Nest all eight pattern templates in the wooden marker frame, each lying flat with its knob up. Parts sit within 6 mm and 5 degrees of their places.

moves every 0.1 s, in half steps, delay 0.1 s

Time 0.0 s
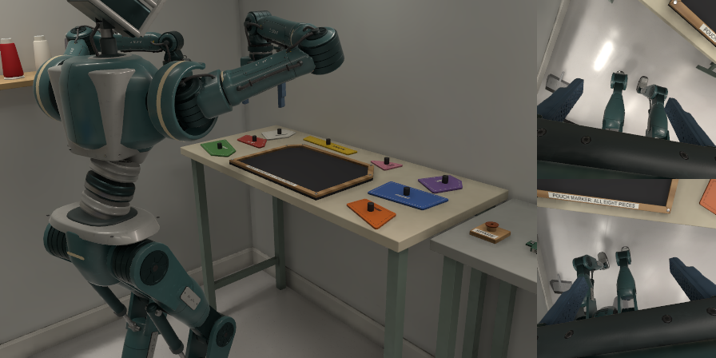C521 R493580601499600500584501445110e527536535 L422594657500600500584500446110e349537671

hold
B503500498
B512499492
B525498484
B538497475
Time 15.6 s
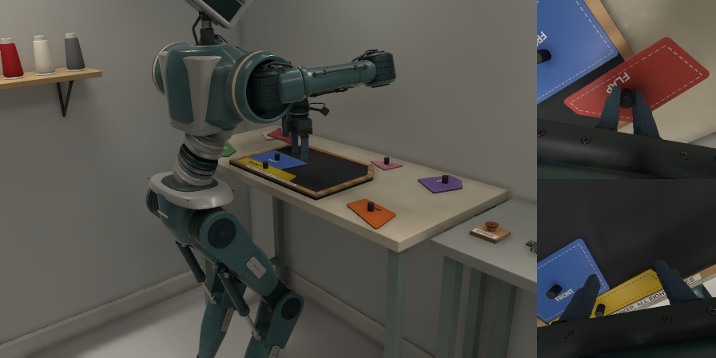C521 R523632637500600501531501405076e572555579 L514631703499600500519500598017e453551730

R565500378e504498335 L580500402e603502449
R565500378498498499500e483504328 L580498402499504497500
R565502378498496499500e462508326 L581500400
R565502378 L581498400500504500500
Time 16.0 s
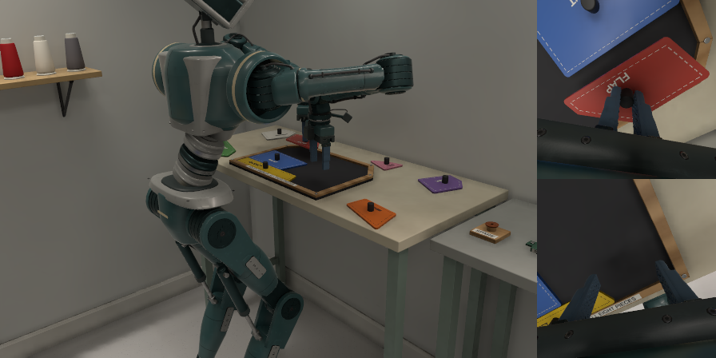C521 R536632611499600500533501406076e569556543 L531631683500600500521500598017e473552718

R567502379498496499500 L583498401500504500500
R567504379 L583502401
R566504381498496499500 L580504404501502498500
R563510384 L574510410501504498500
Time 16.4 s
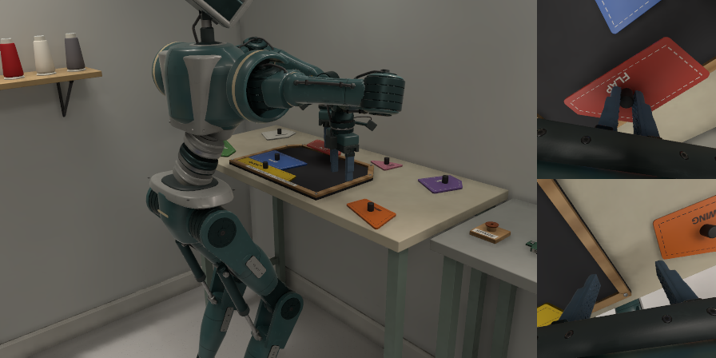C521 R549632587499600500535500406076e548562511 L548631662499600500523500597017e491556699

R560516393498498499500e394534419 L563518422
R550522413498498499500e421530451 L548524442499502497500
R535524438e449520471 L534524461
R520518464e477506488 L518520483
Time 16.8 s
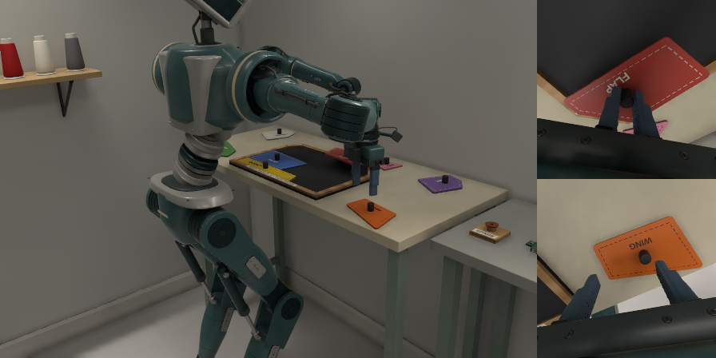C521 R560635566499600500537500407076e531568499 L560635647500600500525500597017e498562684

R512514483e493498496 L508514494
L501508503
hold
L499500502
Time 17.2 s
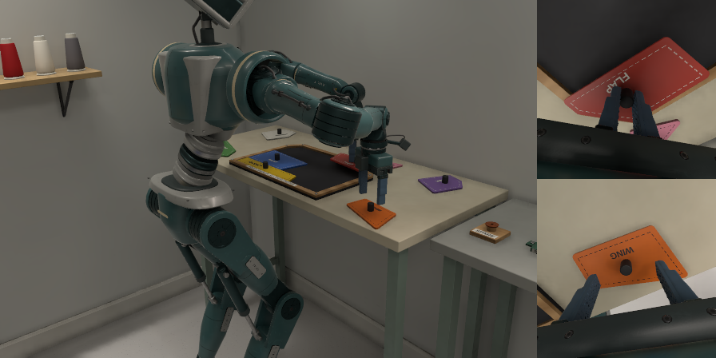C521 R562638563499600499537500407076e530567498 L562638646500600500525500597017e499563682

hold
R500502500500500500460
R497514501500500500460 L499506502502500501500
R497528501500500500460 L498516506
R497536501500500500460 L499520504
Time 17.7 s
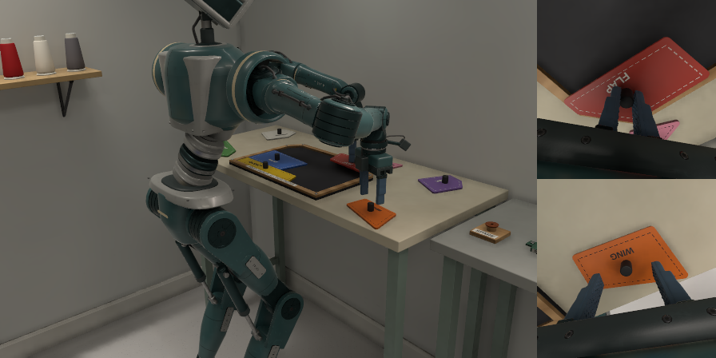C521 R562640563499600499537499407057e531567498 L562639646500600500525500597017e499564682

R500534500501500498460 L499520502
R498522499500500500467 L503514499
R500510500e508492502 L504510499
Re506492502 L504504499
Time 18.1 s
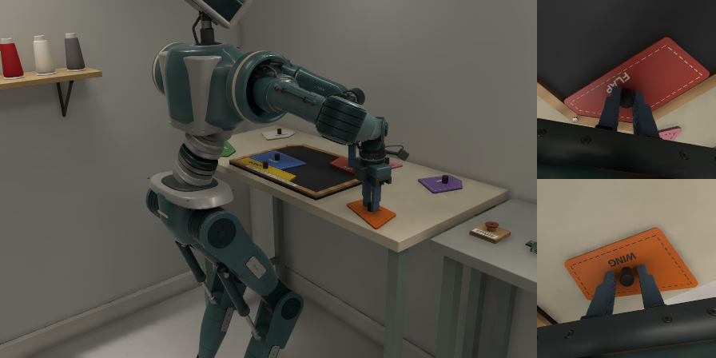C521 R561645563499600499537499407021e533566499 L562642646500600500525500597017e499566681

L502504501
hold
hold
hold
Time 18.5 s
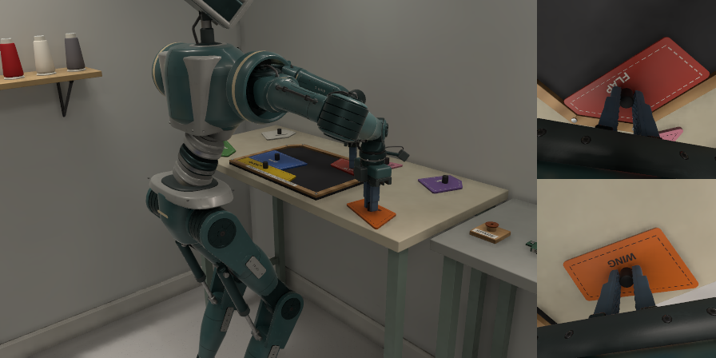C521 R561646563499600499537499407017e533565500 L562643646500600500525500597017e499567681

R500490500 L500500500500500500540
R499478502 L500498500500500500540
R499460504500504500500 L500490500500500500540
R498450508500510500500 L499480502500500500540
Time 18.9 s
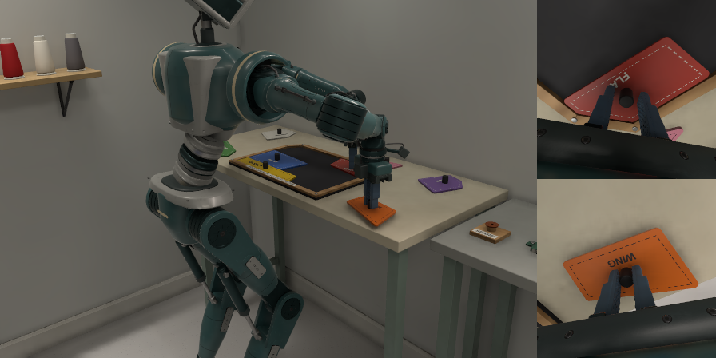C521 R561641563499600499536499407017e532566499 L562643646500600500525500597041e499566681

R496448518500522500500 L494466504500500500534
R494454530500536500500 L486458510
R490470543500554500500 L465456522
R486484550500566500500 L446462537500498500500
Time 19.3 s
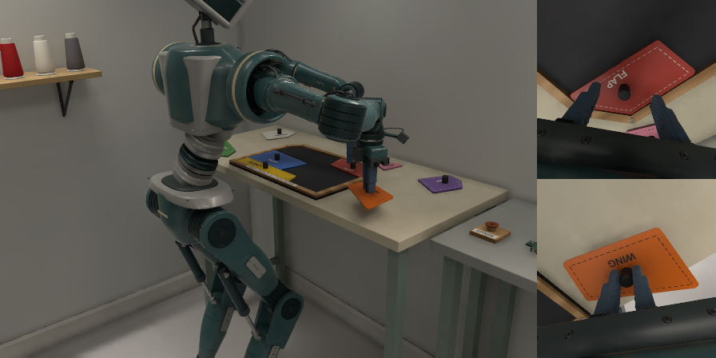C521 R560632569499600499512499401017e535565501 L559635648500600501525499597075e497561687

R482494555500574500500 L421474554
R481498557500576500500 L405486566499496502500
R479500556500578500500 L392496574499496502500
R476500555500578500500 L387500576
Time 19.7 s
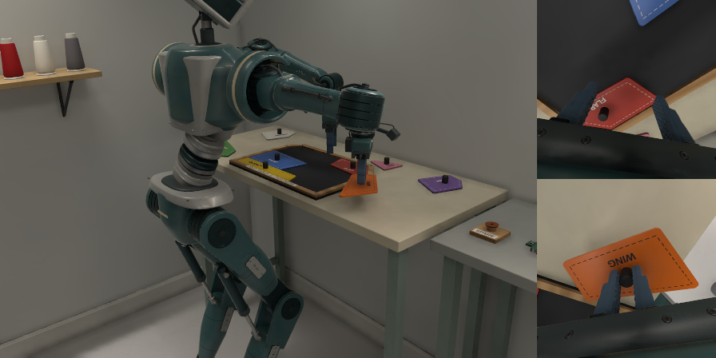C521 R557632581499600499460499408017e546563509 L541631661500600500523500597075e485553706

R474498553500580500500e550484548 L385502576499496502500e408476588
R472498552500580500500 L387502576e403474578
R473498550501578498500 L387502576501496503500
R470500547500578500500 L386502578
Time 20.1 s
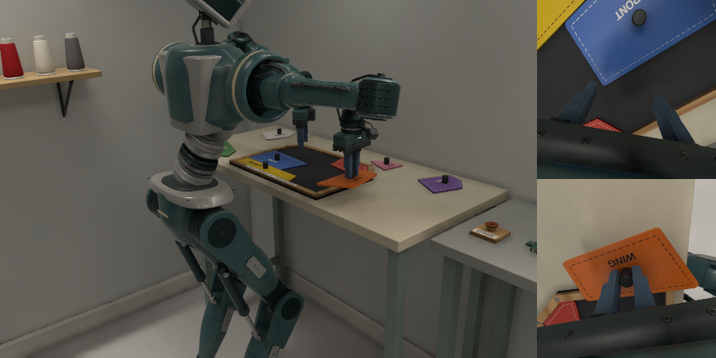C521 R551632592499600499417499444017e557560520 L517631676500600500521500598075e465549723

R468500546500578500500 L387502576499496502500
R464500545500580500500 L386502578
R462500544502578501500e533488561 L384502578499496502500
R461500542502578501500e529490564 L384500578502496501500
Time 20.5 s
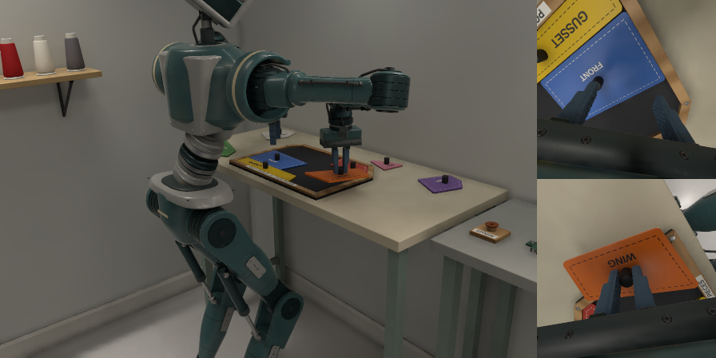C521 R544632601499600500400499496017e564558532 L494631692500600499518501598075e437549734

R460498539500578500500 L387500576
R458500539500580500500 L387502576501498503500
R456500538500580500500 L386504578501496503500
R455504536500578500500 L386506578501496503500
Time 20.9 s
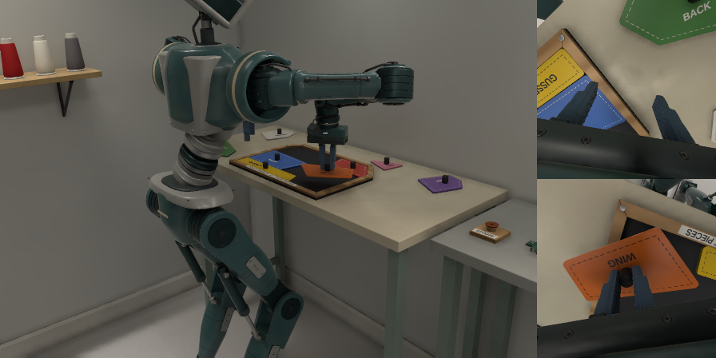C521 R536632610499600500413500550017e570558546 L470631707500600500516500599075e402555732

R456510532500570500500 L392512574499496502500
R460518527502562501500e511516563 L400518568
R470522522502548501500e507512549 L418522557501498503500
R479524514500534500500 L438522543e446516459
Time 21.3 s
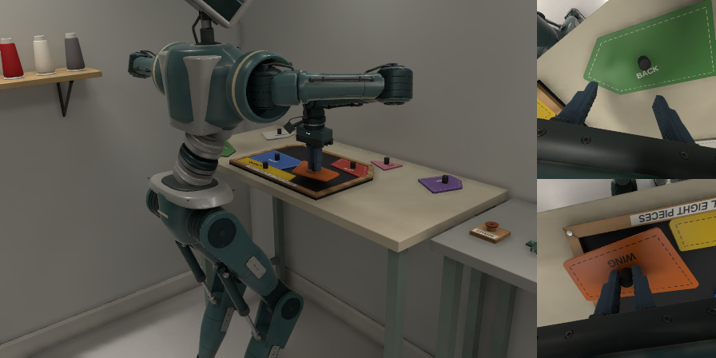C521 R527635616500600501443499582017e572561558 L450634721500600499514501599075e377565718

R490520505500518500500 L464520526e474506477
R497514501 L484514511
R500508500500502500500
hold
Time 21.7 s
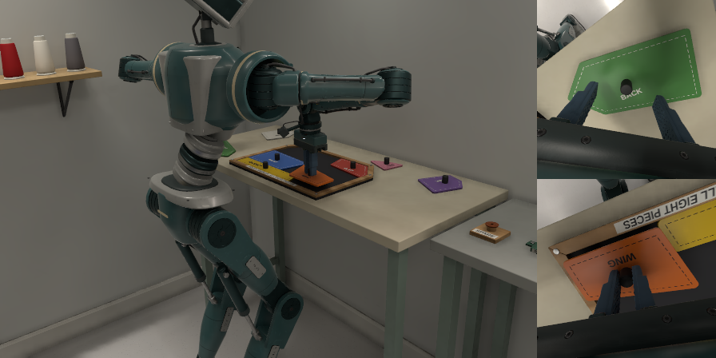C521 R526638616500600500450500586017e573564561 L445637724499600500514500599075e373566715

hold
hold
R500504500 L500516500500500500460
R498508499 L500532500500500500460
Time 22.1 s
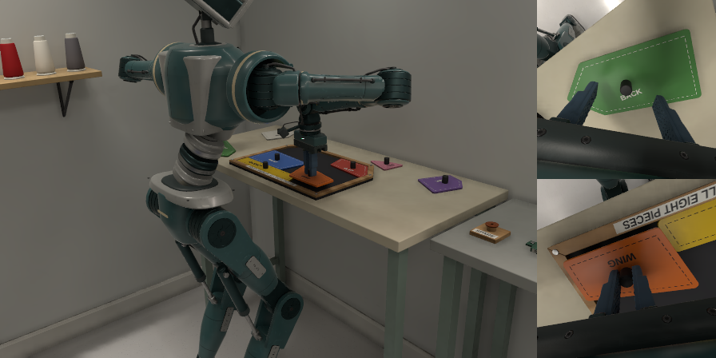C521 R526639616500600500450500586017e573564561 L445638724499600500514500599074e373566715

R498512499 L500538500500500500460
R498514499 L500532500500500500460
R498514499 L500522500500500500460
R498514499 L500510500500500500464
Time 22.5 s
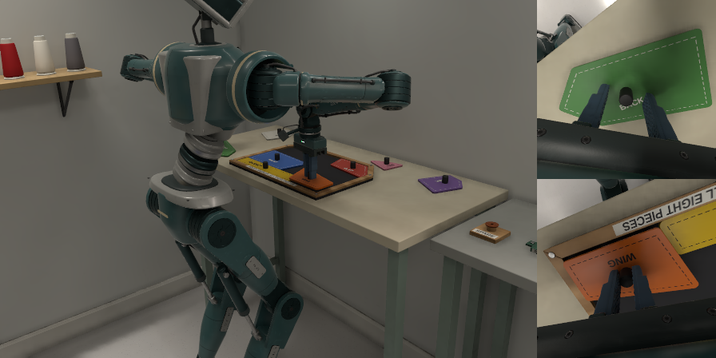C521 R526641616500600500450500586017e573566562 L445645724499600500514500599038e375565717

R499510497
R499508497
R499506497 L500500500
R499504497
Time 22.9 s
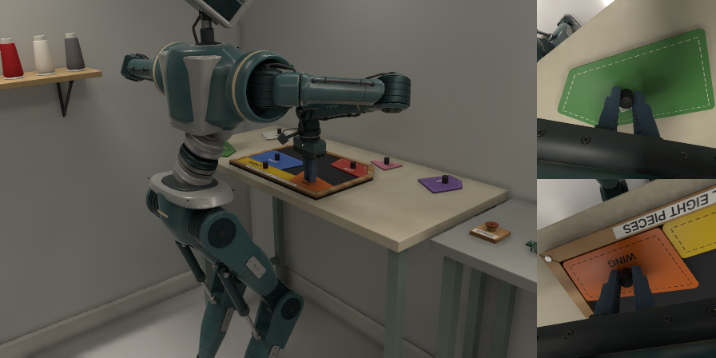C521 R525643616500600500450500586017e572567562 L445645724499600500514500599017e375565717

hold
hold
hold
R500500500500500500540 L500490500
R500500500500500500540 L501476498
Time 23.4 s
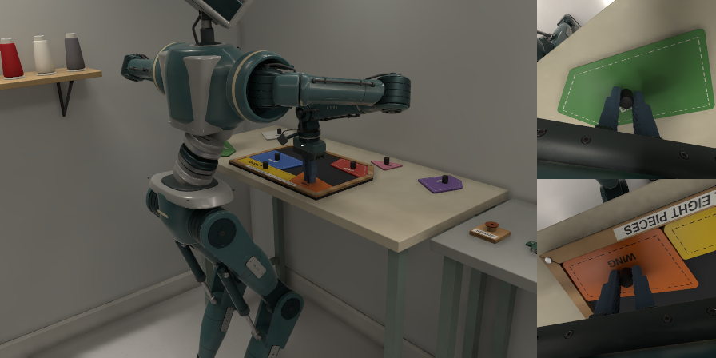C521 R525644616500600500450500586019e572567562 L445645724499600500514500599017e375565717

R500492500500500500540 L506460496500504500500
R500480500500500500540 L511450491500510500500
R506466500500502500538 L526448479500522500500
R517458499500504500500 L542454463500536500500
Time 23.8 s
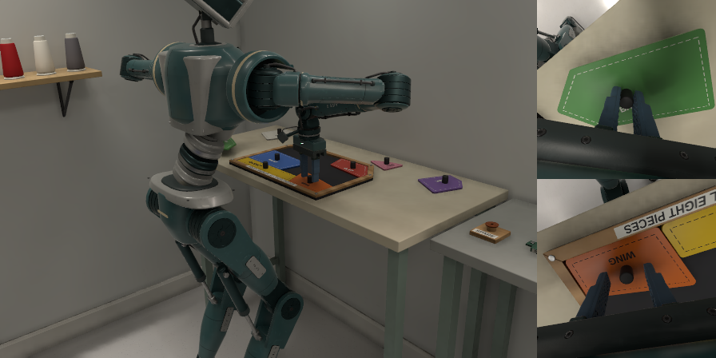C521 R525640616500600500450500587055e572565561 L448635722499600500522500598017e375565717

R543458497500508500500 L560468444500554500500
R569462495500512500500 L574484434500568500500
R599474493500518500500 L581494426498574499500
R620486493500522500500e483486429 L584498422498576499500
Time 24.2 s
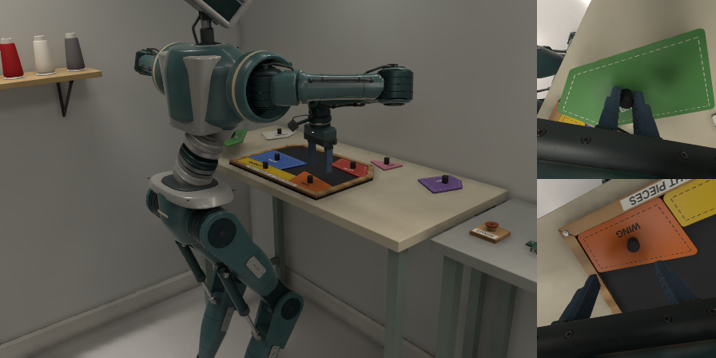C521 R539632615500600500458500591075e571560549 L462631709499600500562501579017e392560728

R631496492500526500500e484488446 L586498423500576500500
R637500492500526500500 L586500423501578498500
R640500491500526500500 L586500423499578497500
R640500491500526500500 L586498423498576499500
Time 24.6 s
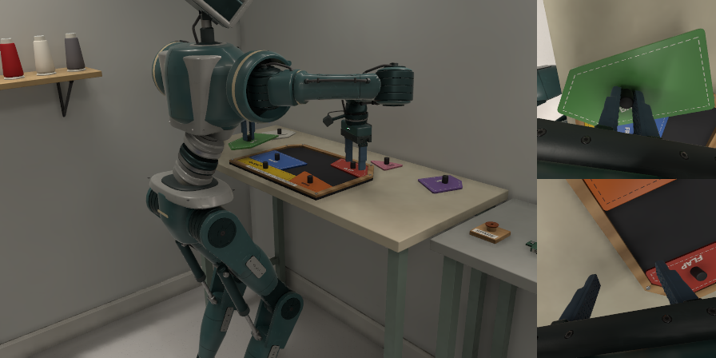C521 R567632613499600500475500597075e568559540 L480631693499600500594500534017e421556735

R638500490500526500500 L586498423500576500500
R640500491501526498500 L586498423501576498500
R639502493499526497500 L584500422498578499500e626490468
R637504494499526497500 L586498423498578499500
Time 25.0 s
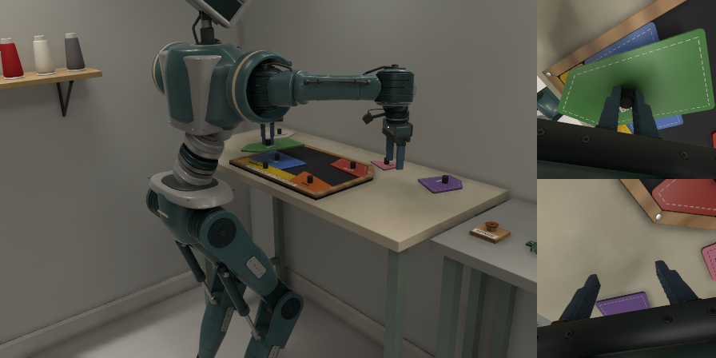C521 R596632610499600500493500600075e569560543 L497631677499600500598501479017e450555731

R632510495500526500500 L586498425501578498500
R622516494501524498500e517508563 L584498424501576498500
R598520496501518498500 L584498424501576498500
R572522498499514497500 L584500422498578499500
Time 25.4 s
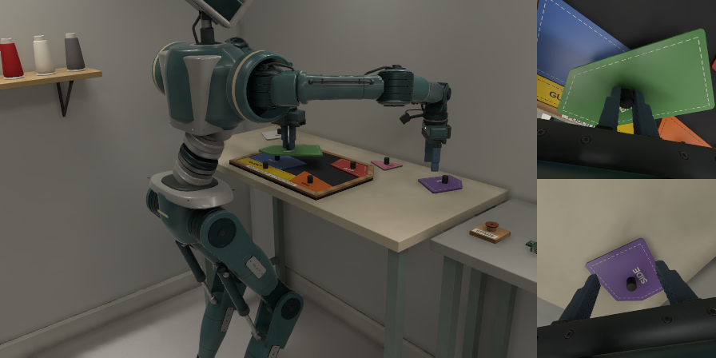C521 R620635608499600500510500600075e572562555 L515631662500600501572501431017e472555719

R542520501 L584500422498578499500
R518516502501504498500 L584502424501576498500
R506506502 L577508431501570498500
L566516440501562498500
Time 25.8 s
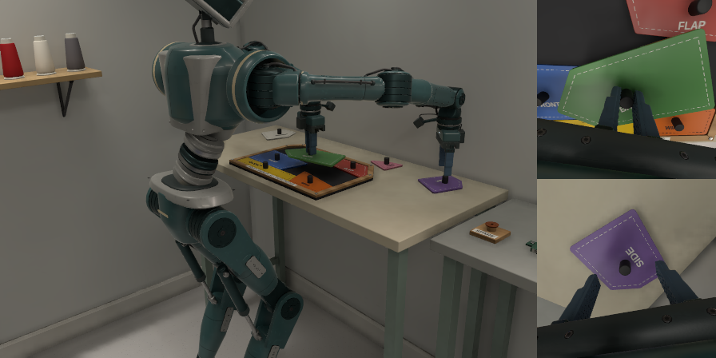C521 R626638608500600500514500599075e572564560 L532632646499600501526501403017e488559703

R499500502 L550522455499548497500
L535524469499532497500
L520520485501518498500
L508516496
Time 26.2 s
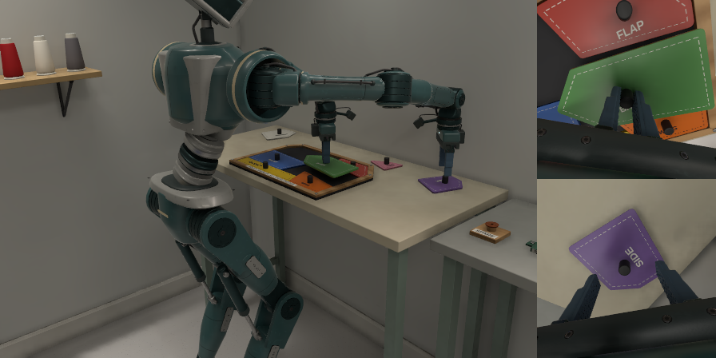C521 R626638608500600500514500599075e572564560 L540637639500600500500500400017e494563694

hold
L499502502
hold
hold
R501516496500500500460 L500504500
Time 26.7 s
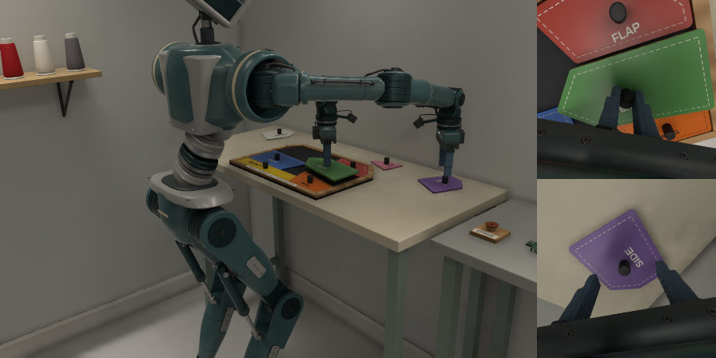C521 R626638608500600500514500599075e572564560 L540638639501600501500501400017e494563694

R502532494498500499460 L500510500
R501540496498500499460 L501514498
R500534500500500500460 L501514498
R500522500500500500460 L500514500
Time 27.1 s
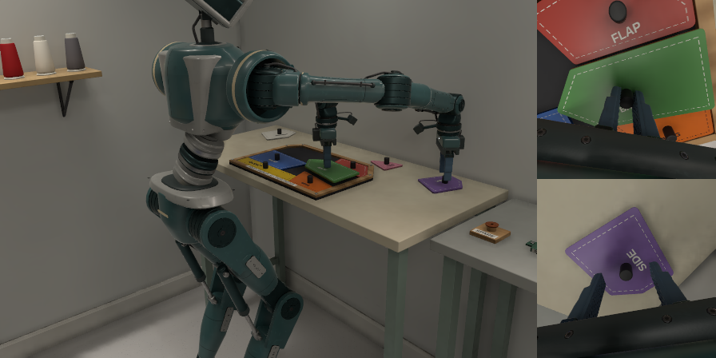C521 R626644608500600499514501599051e572567561 L540640639500600501500501400017e494565694

R500510500500500500464 L500514500
L498510499
L498506499
L498504499
